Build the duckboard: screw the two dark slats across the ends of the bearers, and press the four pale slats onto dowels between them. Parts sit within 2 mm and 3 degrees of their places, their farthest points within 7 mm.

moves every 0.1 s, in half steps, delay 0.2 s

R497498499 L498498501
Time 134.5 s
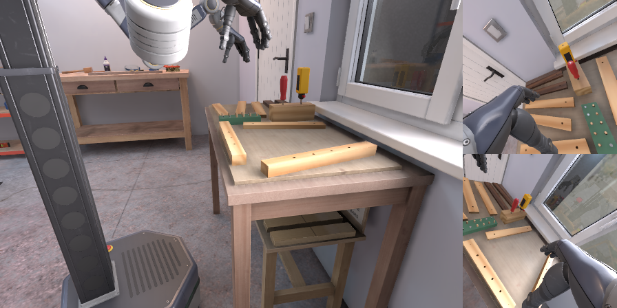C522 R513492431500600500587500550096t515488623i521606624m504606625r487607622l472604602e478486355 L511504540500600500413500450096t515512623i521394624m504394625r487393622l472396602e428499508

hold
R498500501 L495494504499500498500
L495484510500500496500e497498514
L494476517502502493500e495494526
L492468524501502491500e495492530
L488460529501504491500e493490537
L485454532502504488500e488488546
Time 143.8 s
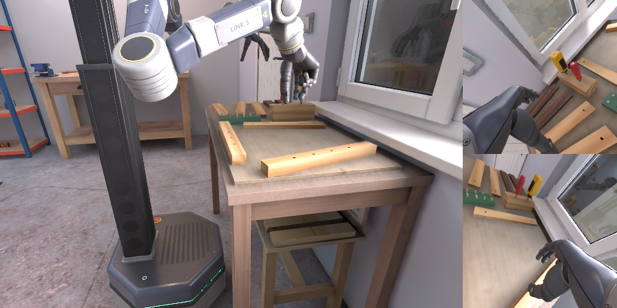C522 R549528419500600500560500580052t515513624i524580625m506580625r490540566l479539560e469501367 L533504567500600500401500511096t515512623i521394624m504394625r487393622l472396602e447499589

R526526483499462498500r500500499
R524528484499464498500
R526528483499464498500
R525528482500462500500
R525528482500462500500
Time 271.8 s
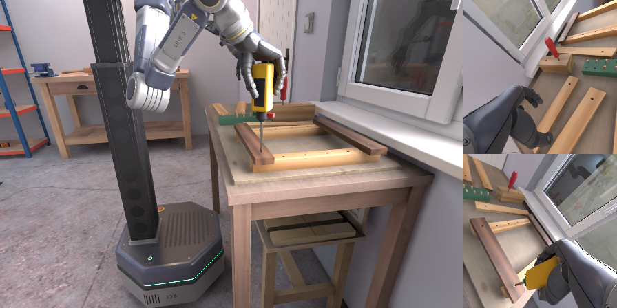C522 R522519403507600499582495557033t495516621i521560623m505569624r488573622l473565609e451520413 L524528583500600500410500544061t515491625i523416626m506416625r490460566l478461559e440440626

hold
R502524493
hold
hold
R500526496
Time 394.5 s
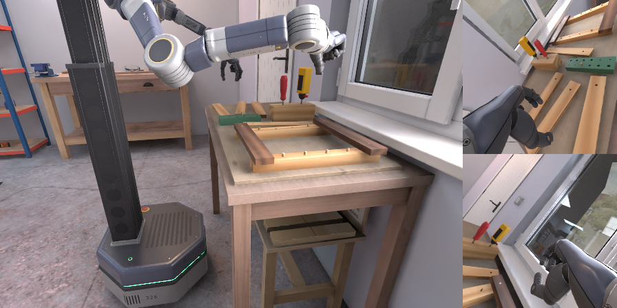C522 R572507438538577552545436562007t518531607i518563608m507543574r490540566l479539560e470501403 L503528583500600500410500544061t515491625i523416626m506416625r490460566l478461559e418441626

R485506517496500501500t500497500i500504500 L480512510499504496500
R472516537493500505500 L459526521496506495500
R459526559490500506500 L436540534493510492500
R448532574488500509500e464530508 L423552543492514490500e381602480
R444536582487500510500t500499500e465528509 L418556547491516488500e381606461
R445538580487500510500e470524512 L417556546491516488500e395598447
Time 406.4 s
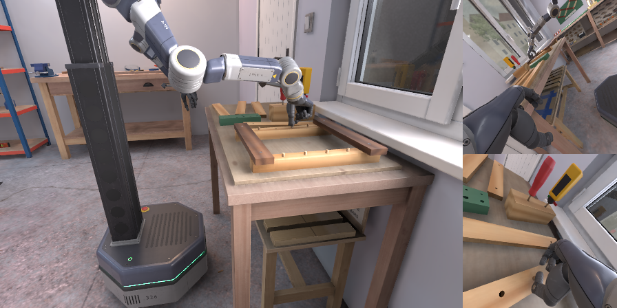C522 R563560471504600504559494581006t517532605i518563608m506543574r490541566l479540559e477506418 L442571619525593472439537570061t515491625i523416626m506416625r490460566l478461559e382479615

R459428473500486500500t501500500 L547436516514494514500e497452514
R434438457500482500500t500503497 L552430516514492514500e495456509
R416460449500482500500t500504496 L556428517514492514500
R410470445498482501500e435514461 L559428518515492516500
R412470445497480503500e436508463 L559432520515492516500
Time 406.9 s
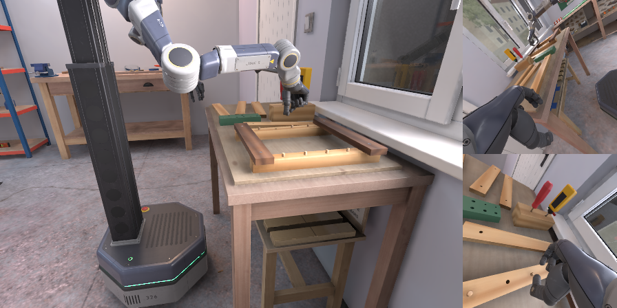C522 R552547465503600504550495587009t518529609i518563608m506543574r490541566l479540559e467508409 L455557623514598484432522570061t515491625i523416626m506416625r490460566l478461559e382466618

R410472445499480503500e437508471 L556436517513494512500
R410472445499480503500e436510474 L548442513513494510500e533450513
R409470443499480503500e437506477 L534454510510494509500e522472506
R407470444497480503500 L523470508507496506500e515486505
R407470444497482503500 L510484505
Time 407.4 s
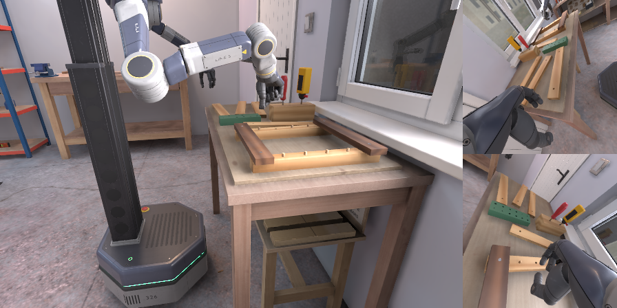C522 R528539450502600503534497594007t518531607i518563608m506543574r490541566l479540559e449510401 L470539629502600498426503567061t515491625i523416626m506416625r490460566l478461559e391451623

R410472445499482503500
R412472446499480503500 L499500498500500500500
R418474451497482503500 L499500498
R437480460497486503500e461492488
R457486472499490503500e474492489
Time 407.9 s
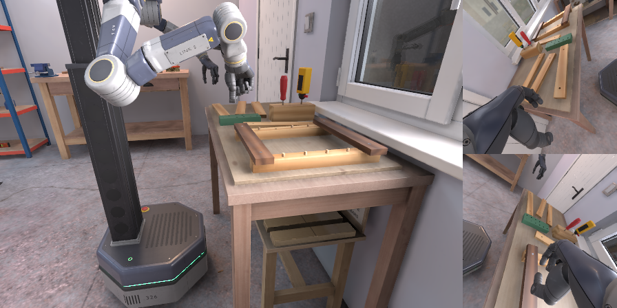C522 R503531435501600501517499599007t518531607i518563608m506543574r490541566l479540559e432511399 L472536629500600500425500566061t515491625i523416626m506416625r490460566l478461559e392450623

R477492485e487496494
hold
R497500499
hold
hold
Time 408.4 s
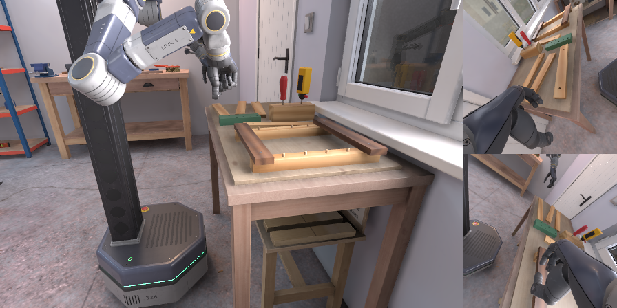C522 R495528431500600500511500599007t518531607i518563608m506543574r490541566l479540559e428510398 L472536629500600500425500566061t515491625i523416626m506416625r490460566l478461559e392450623

hold
B497501500
B486505500
L496498500 B472511500
B460516500
B452519500
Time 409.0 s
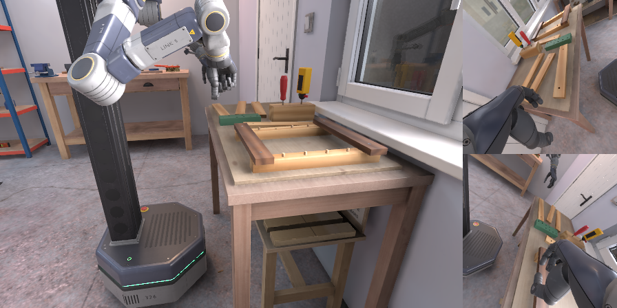C522 R490529432499600500511500599007t518531607i518563608m506543574r490541566l479540559e421510399 L467537630499600500425499566061t515491625i523416626m506416625r490460566l478461559e386450625

B449521500
B450520500
B457517500
B467513500
B480508500
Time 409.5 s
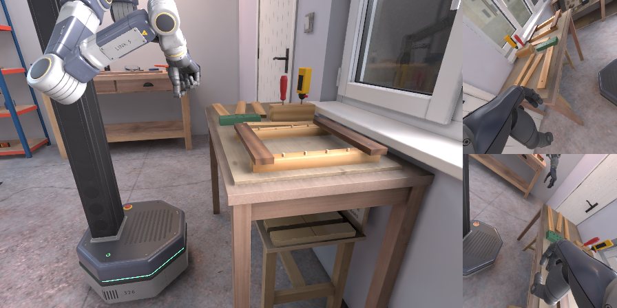C522 R462528438500600500511500599007t518531607i518563608m506543574r490541566l479540559e394510406 L439536637500600500425501566061t515491625i523416626m506416625r490460566l478461559e358450631

hold
hold
B500500500
R502504499 L502502499
R492506501e498510501 L492508501e498510501
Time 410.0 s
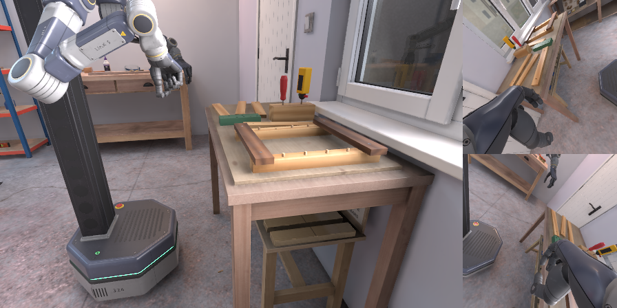C522 R456529440499600500511500599007t518531607i518563608m506543574r490541566l479540559e388510407 L433537638500600500425500566061t515491625i523416626m506416625r490460566l478461559e352450633

R491514499e500518500 L489516500e497518499
R497524499e502526499 L497524499e500526500
R502532499e502534499 L502530499e502532499
R501540497e500540500 L501538497e500540500
R499546498e497542503 L499546498e500546500
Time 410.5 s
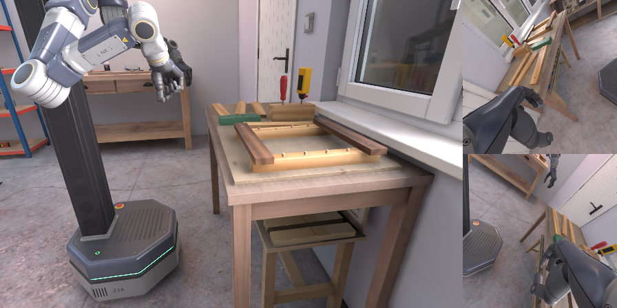C522 R455534440500600500511500599007t518531607i518563608m506543574r490541566l479540559e388516407 L432542639500600500425500566061t515491625i523416626m506416625r490460566l478461559e352456633

R497546499e495542504 L497546499e501546502
R496544500e497540503 L497542499e500542500
R497540499e498540501 L497538499e500538500
R499538498e502538499 L499538498e500538500
R499536498e501538497 L500536500e500536500
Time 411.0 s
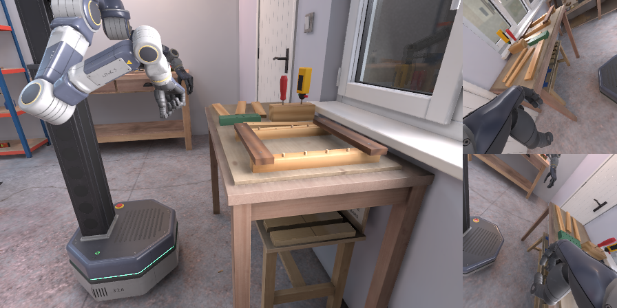C522 R455547440500600500511500599007t518531607i518563608m506543574r490541566l479540559e387527408 L432555639500600500425500566061t515491625i523416626m506416625r490460566l478461559e352468633

R497536499e501538497 L498536501e500538500
R497538499e500540500 L497538499e500540500
R497538499e500540500 L499538498e500540500
R499540498e500540500 L499540498e500540500
R499540498e500540500 L499538498e500540500
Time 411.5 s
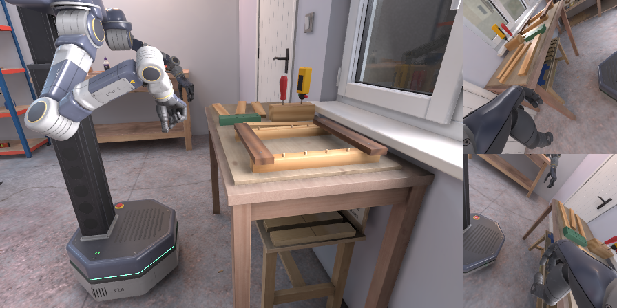C522 R455557440500600500511500599007t518531607i518563608m506543574r490541566l479540559e387538408 L432565639500600500425500566061t515491625i523416626m506416625r490460566l478461559e352479633

R500538500e502540499 L497536499e500538500
R498540501e500540500 L497538499e500540500
R497538499e500540500 L497538499e500540500
R497540499e500540500 L499540498e500540500
R499538498e500540500 L499538498e500540500
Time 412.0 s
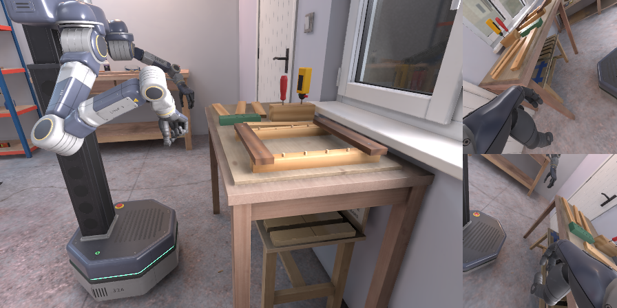C522 R455569440500600500511500599007t518531607i518563608m506543574r490541566l479540559e387550408 L432577639500600500425500566061t515491625i523416626m506416625r490460566l478461559e352490633

R499536498e502538499 L500536500e500538500
R498538501e500538500 L498536501e500538500
R497538499e499538498 L497536499e500536500
R499540498e500540500 L497540499e500540500
R499540498e500540500 L499540498e500542500
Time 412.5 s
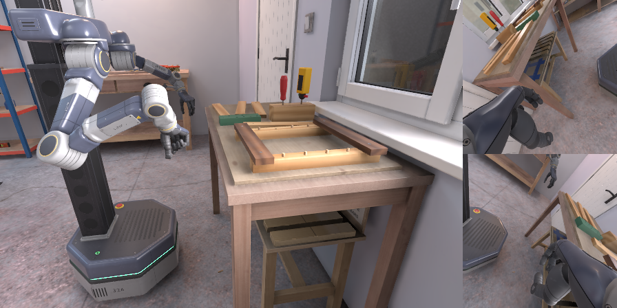C522 R455579440500600500511500599007t518531607i518563608m506543574r490541566l479540559e387561408 L432587639500600500425500566061t515491625i523416626m506416625r490460566l478461559e352501633

R500538500e500540500 L500536500e500540500
R497538499e500538500 L500536500e500538500
R497538499e500538500 L497536499e500538500
R499538498e500538500 L499538498e500538500
R500536500e502538499 L499536498e500536500
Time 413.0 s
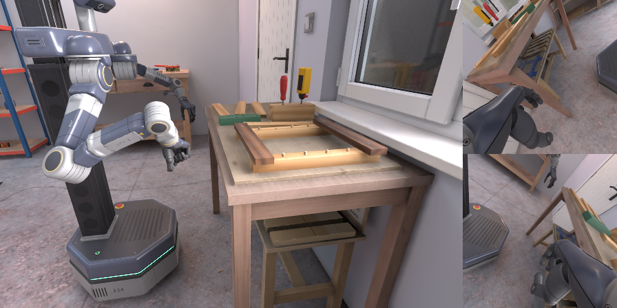C522 R455590440500600500511500599007t518531607i518563608m506543574r490541566l479540559e387572408 L432598639500600500425500566061t515491625i523416626m506416625r490460566l478461559e352512633

R500536500e502538499 L499536498e500536500
R497532499e501536497 L498532501e500534500
R497526499e502534495 L498524501e497530499
R499518498e502524495 L498516501e497522499
R499510498e501512497 L499508498
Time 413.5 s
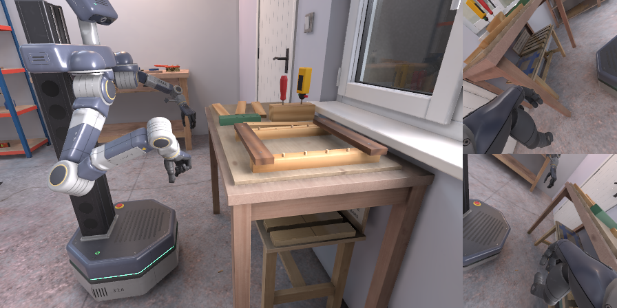C522 R455600440500600500511500599007t518531607i518563608m506543574r490541566l479540559e388582407 L432608639500600500425500566061t515491625i523416626m506416625r490460566l478461559e352522633

hold
hold
hold
hold
R500502500 L498502501
R500508500e500508500 L498508501e500508500
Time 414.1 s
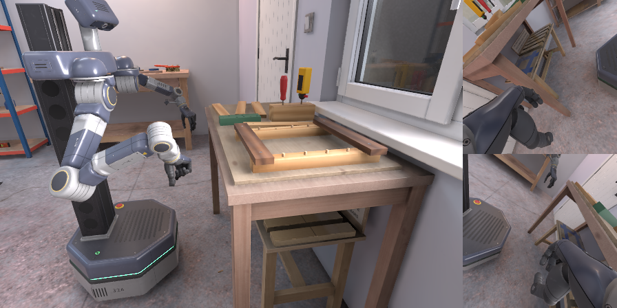C522 R455602440500600500511500599007t518531607i518563608m506543574r490541566l479540559e388583407 L432610638500600500425500566061t515491625i523416626m506416625r490460566l478461559e352523632

R498516501e500516500 L499516498e500514500
R497522499e500524500 L499522498e500522500
R499530498e500532500 L499528498e500530500
R499538498e500538500 L498536501e500538500
R498544501e499542503 L498544501e500544500
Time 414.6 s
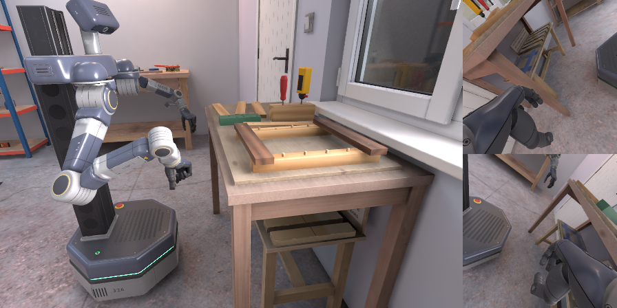C522 R455607440500600500511500599007t518531607i518563608m506543574r490541566l479540559e388589407 L432615638500600500425500566061t515491625i523416626m506416625r490460566l478461559e352529633

R498550501e496544506 L499550498e500548500
R499544498e497542503 L499544498e500544500
R499540498e498540501 L499540498e500540500
R499540498e500540500 L498538501e500540500
R499540498e500540500 L498540501e500540500
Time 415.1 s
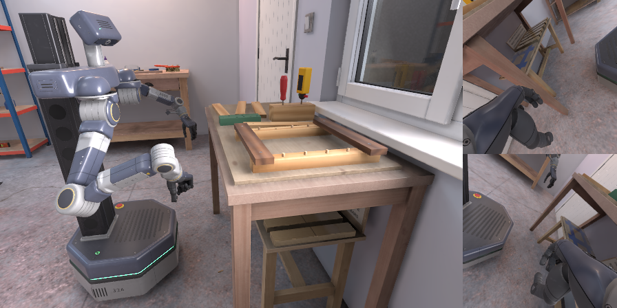C522 R455621440500600500511500599007t518531607i518563608m506543574r490541566l479540559e387600408 L432629638500600500425500566061t515491625i523416626m506416625r490460566l478461559e352541633

R498538501e500538500 L499536498e500538500
R498536501e499538498 L499534498e500536500
R499538498e500540500 L500536500e500538500
R499538498e500540500 L500538500e500540500
R500540500e500540500 L499540498e500540500
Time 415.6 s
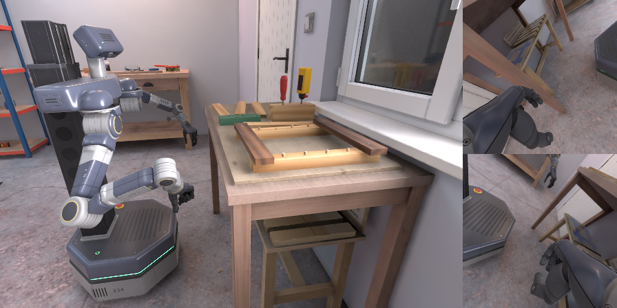C522 R455631440500600500511500599007t518531607i518563608m506543574r490541566l479540559e387611408 L432639639500600500425500566061t515491625i523416626m506416625r490460566l478461559e352552633

R500538500e500540500 L497538499e500540500
R497538499e500538500 L499536498e500538500
R497536499e499538498 L500536500e500538500
R500540500e500540500 L500540500e500540500
R500540500e500540500 L498538501e500540500
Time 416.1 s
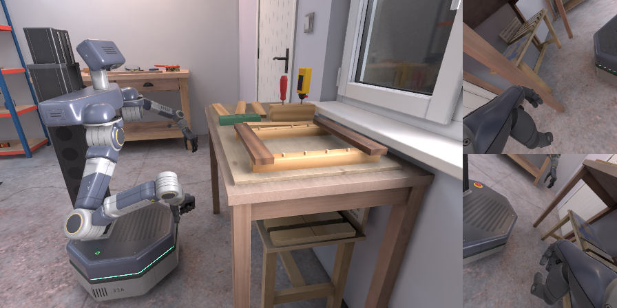C522 R455642440500600500511500599007t518531607i518563608m506543574r490541566l479540559e387622408 L432650638500600500425500566061t515491625i523416626m506416625r490460566l478461559e352563633

R499540498e500540500 L497538499e500540500
R499536498e499540498 L499536498e500538500
R500538500e500540500 L500538500e500540500
R498540501e500540500 L500540500e500540500
R498540501e500540500 L500538500e500540500
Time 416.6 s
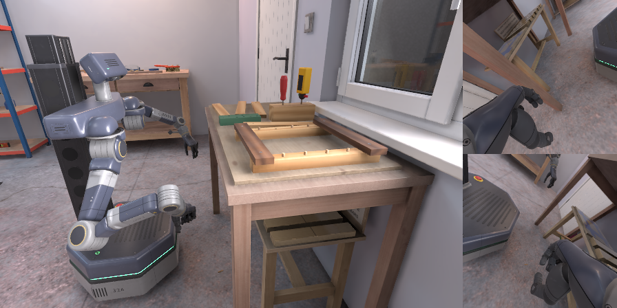C522 R455653440500600500511500599007t518531607i518563608m506543574r490541566l479540559e388634408 L432661638500600500425500566061t515491625i523416626m506416625r490460566l478461559e352574633

R499540498e500540500 L499538498e500540500
R499540498e500540500 L497540499e500540500
R500540500e500540500 L498540501e500540500
R500538500e500540500 L500538500e500540500
R500538500e500540500 L500538500e500540500
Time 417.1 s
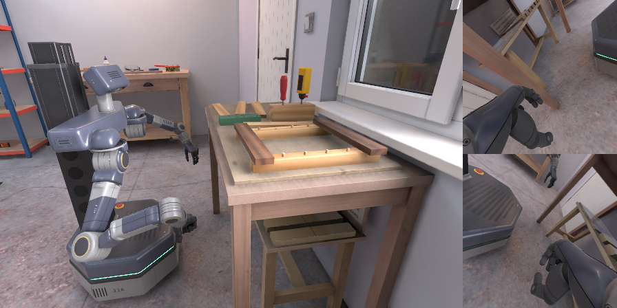C522 R455664440500600500511500599007t518531607i518563608m506543574r490541566l479540559e387645408 L432672639500600500425500566061t515491625i523416626m506416625r490460566l478461559e352585633

R497538499e500540500 L499538498e500538500
R497534499e501538497 L499532498e500536500
R500526500e504534494 L500524500e499530498
R500518500e504522494 L498516501e500520500
R500510500e501512497 L500508500
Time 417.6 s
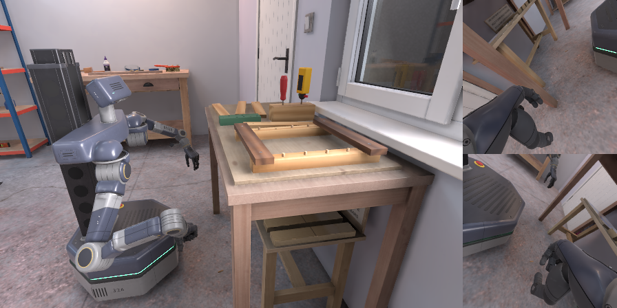C522 R455674440500600500511500599007t518531607i518563608m506543574r490541566l479540559e388655407 L432683638500600500425500566061t515491625i523416626m506416625r490460566l478461559e352596633

hold
hold
hold
hold
R507516512501496497500i500501500
R517536526502492493500
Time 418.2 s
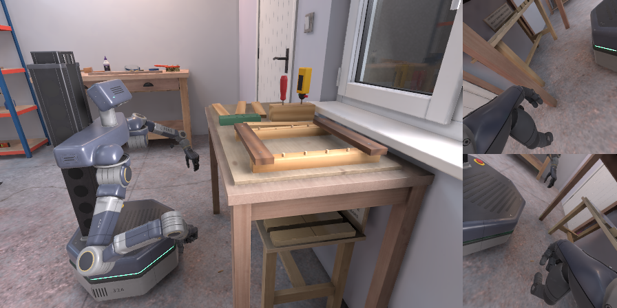C522 R455676440500600500511500599007t518531607i518563608m506543574r490541566l479540559e388657407 L432683638500600500425500566061t515491625i523416626m506416625r490460566l478461559e352597633

R527556541502490488500t500499500
R533570551503486486500t500499500
R535576557503484486500
R536576559503484486500e515518528 L497500499
R538576558502484484500e517514526
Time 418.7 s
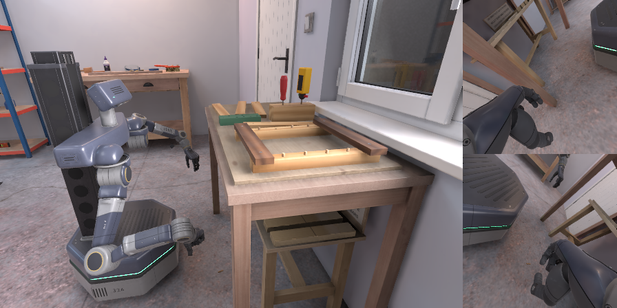C522 R463691452509600503500497600008t518530606i518564608m506543574r490541566l479540559e391663415 L432683638500600500425500566061t515491625i523416626m506416625r490460566l478461559e352597633

R537578556502484484500e519516527
R537578556502484484500e525516525 L500500500
R538576558502484484500e528512523
R538576558504484483500e533508524
R537576556504484483500e539506521
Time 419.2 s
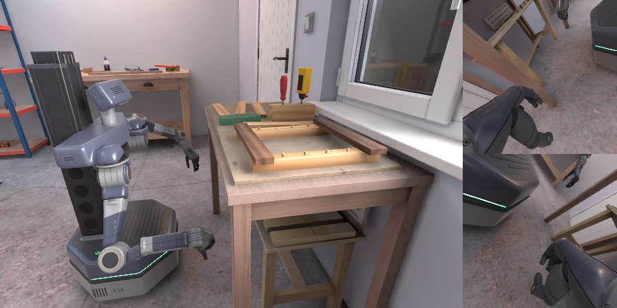C522 R476715470524597508481497598008t518530606i518564608m506543574r490541566l479540559e398667421 L432683638500600500425500566061t515491625i523416626m506416625r490460566l478461559e352597633

R537578556504484483500
R536580554504484483500
R533586545502484484500
R527590537502484484500
R518592525505486485500
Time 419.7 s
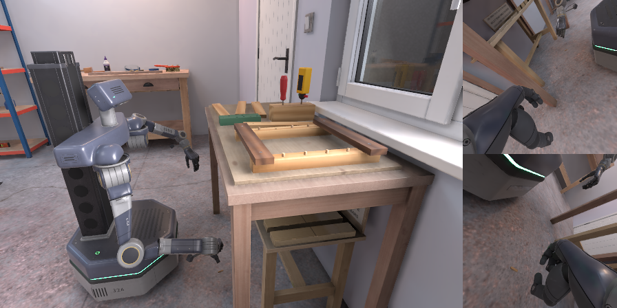C522 R485736483534593514467498594008t518530606i518564608m506543574r490541566l479540559e411668428 L432683638500600500425500566061t515491625i523416626m506416625r490460566l478461559e352597633

R510590515505488485500
R507570506502490488500
R503546501502494493500
R502522499
hold
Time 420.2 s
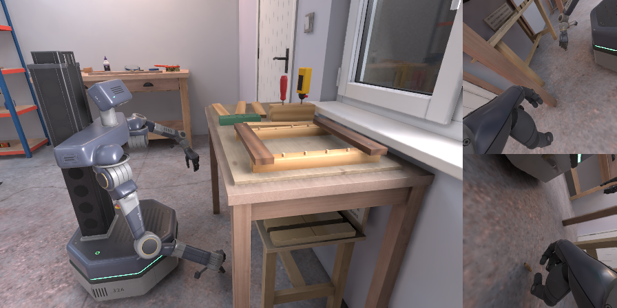C522 R488757488542589520457500590008t518530606i518564608m506543574r490541566l479540559e421667437 L432683638500600500425500566061t515491625i523416626m506416625r490460566l478461559e352597633

hold
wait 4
R501500502
hold
R501500502
hold
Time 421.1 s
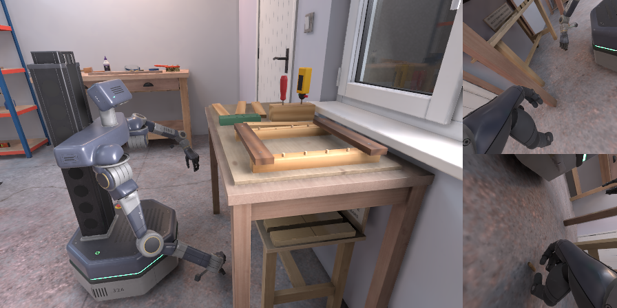C522 R488758488542588520457500590008t518530606i518564608m506543574r490541566l479540559e422667438 L432684638500600500425500566061t515491625i523416626m506416625r490460566l478461559e352597633

hold
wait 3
R496506500
R492512501500502500500
R494516500
R497516499
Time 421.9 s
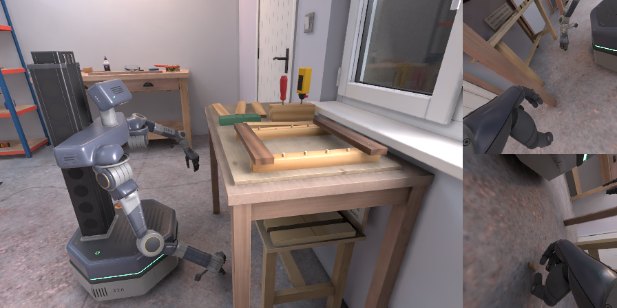C522 R488759488542588520457500590008t518530606i518564608m506543574r490541566l479540559e422668439 L432684638500600500425500566061t515491625i523416626m506416625r490460566l478461559e352597633

R500512500
R500508500
R500506500
hold
R500502500
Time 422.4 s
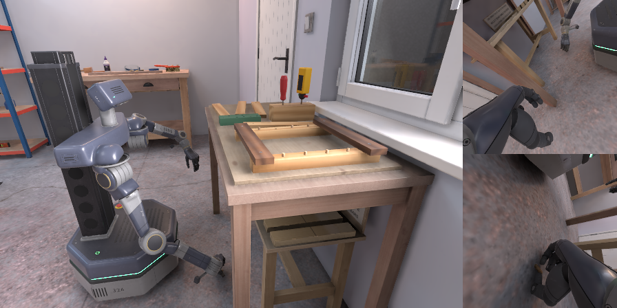C522 R487763488542588520457500590008t518530606i518564608m506543574r490541566l479540559e424667441 L432684638500600500425500566061t515491625i523416626m506416625r490460566l478461559e352597633

hold
Ri500499501
hold
Rt500504501i500496501
Rt500505500i500495500
hold
Ri500495500
Ri501495500
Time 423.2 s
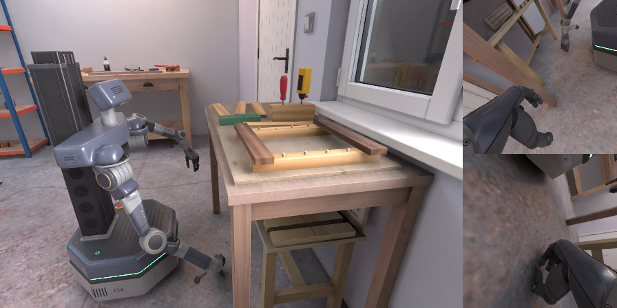C522 R487763488542588520457500590002t518535606i518561608m506543574r490541566l479540559e424667441 L432684638500600500425500566061t515491625i523416626m506416625r490460566l478461559e352597633

Rt500501500
Rt500502500i501495500
Rt500502500i500495500
Rt500503500i500495500
Ri500495500
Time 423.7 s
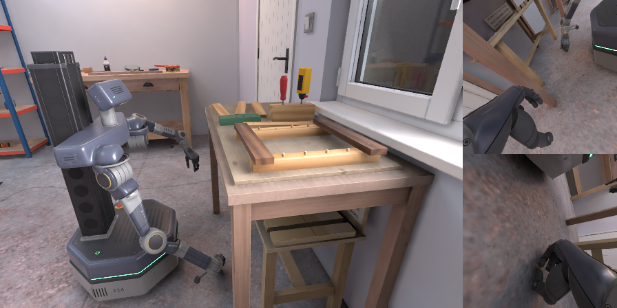C522 R487763489542588520457500590000t518537606i519556608m506543574r490541566l479540559e424667441 L432684639500600500425500566061t515491625i523416626m506416625r490460566l478461559e352597633

Rt500499499i500499499
Rt501502498i501497498m500500497r500500497l500500498
hold
Ri501496499m500500497r500500497l500500497
Rt500503499m500500497r500500497
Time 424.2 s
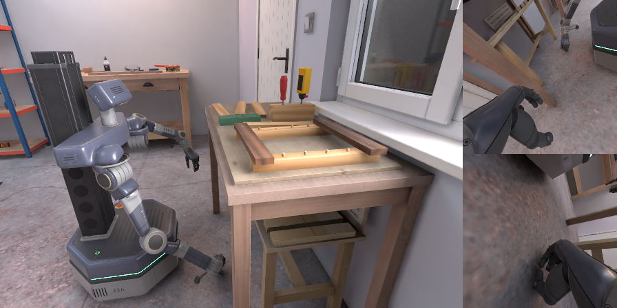C522 R488763488542588520458500591000t518537606i519556607m506543572r490541564l479540557e424667441 L432684638500600500425500566061t515491625i523416626m506416625r490460566l478461559e352597633

Rm500500497l500500498
Rm500500497r500500497l500501498
Rm500500497r500500497l500501498
hold
Rm500500497r499501498l500501498
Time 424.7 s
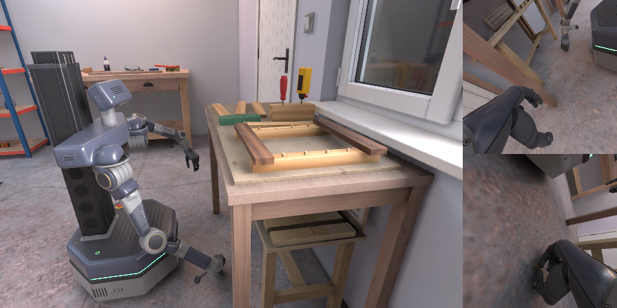C522 R488763488542588520458500591000t518537606i519555608m506544567r490541560l479540554e424667441 L432684638500600500425500566061t515491625i523416626m506416625r490460566l478461559e352597633

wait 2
Rm500501499r500501499
R499498496
R499494496
R498486501
R498482501t501502499i500498499m500500502r500500501l501499501e489500483
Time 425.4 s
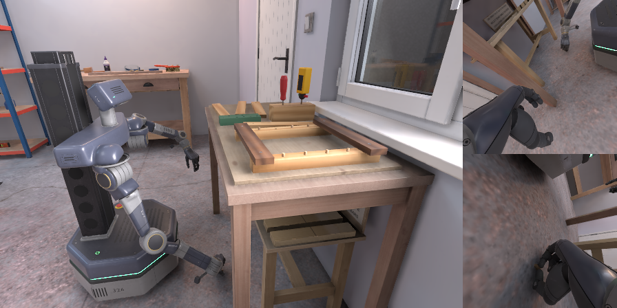C522 R487762488542588520458500591000t517537606i519555608m506544564r490542558l478541552e423667441 L432684638500600500425500566061t515491625i523416626m506416625r490460566l478461559e352597633

R500480500m500500503r500500502e491498482
R502480499l501499502
R500482500t500501499i500498499r500500501
R498482501t500501500m500499501l500500501
R498484501t499503501i500498501m500499508r500498507l500499505
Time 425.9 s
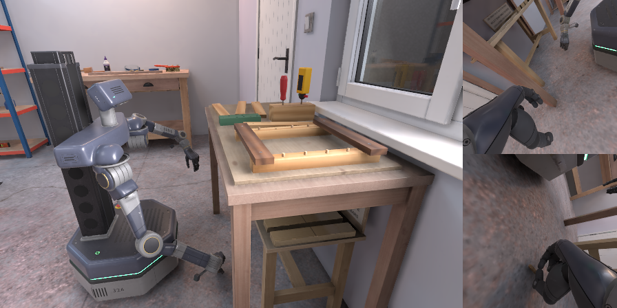C522 R487757488542588520458500591000t518538605i519553607m506544567r490542560l479540554e420668437 L432684638500600500425500566061t515491625i523416626m506416625r490460566l478461559e352597633

R500486500l500499505
R500490500t499504501r500499505
Rt500501499i500498499m500501501
Rt501502498i501496498m500500498r500501498l500500499
Rt501502498m500500497r500500497l500500497
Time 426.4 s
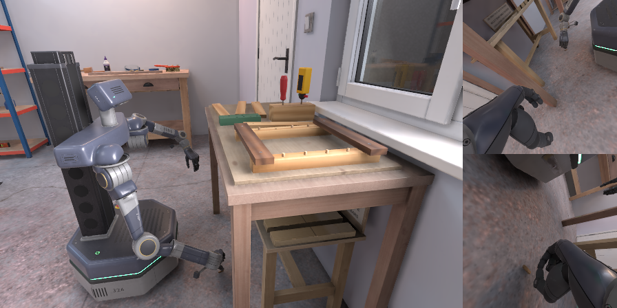C522 R487754488542588520458500591000t517540606i519552608m507543573r490540566l479539559e418668435 L432684638500600500425500566061t515491625i523416626m506416625r490460566l478461559e352597633

Rm500500497r500500497
Rr500500498
R500504500t500501499i500500499
R500510500499500503500t500496500i499506500m500500501r500500501l501500501
R499516498498500505500t500491500i499511500m500500503r500500502l500500502
R500516500t500491501i498511500m500500502l501499502
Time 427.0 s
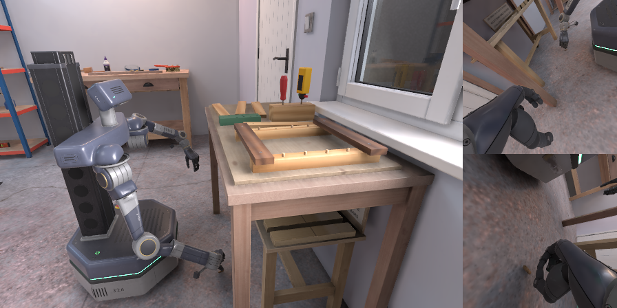C522 R487756488541589519457500590000t518539606i519553608m507543571r490540563l478539556e420668436 L432684638500600500425500566061t515491625i523416626m506416625r490460566l478461559e352597633

R502516499499502503500t500494500i499507500m500500502r500500502l500500502
R502516499499502503500r500500502
R499510498499500503500t500499500
hold
R500500500
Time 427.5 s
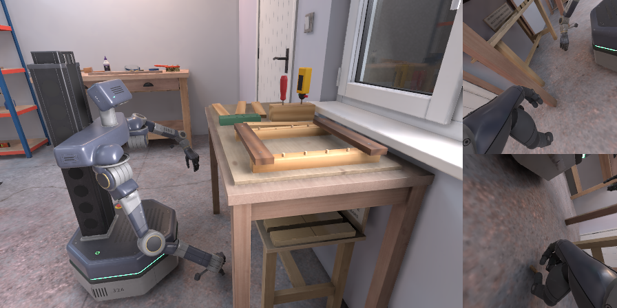C522 R487760488539590518458500591008t518531606i518564608m507543574r490540566l479539559e424667439 L432684638500600500425500566061t515491625i523416626m506416625r490460566l478461559e352597633

hold
hold
R500504500
R500510500
R500512500
